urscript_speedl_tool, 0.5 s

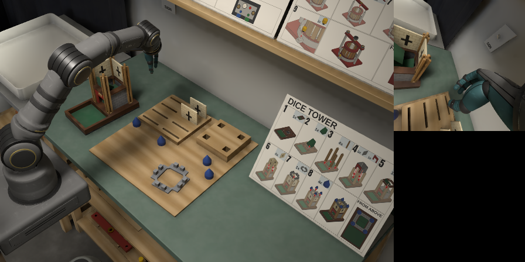R -157 900 1300, -1 100 -4, 11 4 99, 23, tips 13 21 104, 20 57 105, 5 57 105. Base. Camera 1119, 0 68 73, 100 0 0

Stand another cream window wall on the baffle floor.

speedl(in_tool([-0.188, -0.030, 0.136, -0.05, 0.01, 0.87]), a=5)
rq_move(184)
set_thumb([0.000, 0.000, 0.000])
set_index([0.000, 0.000, 0.000])
set_middle([0.000, 0.000, 0.000])
set_base([0.000, 0.000, 0.000])
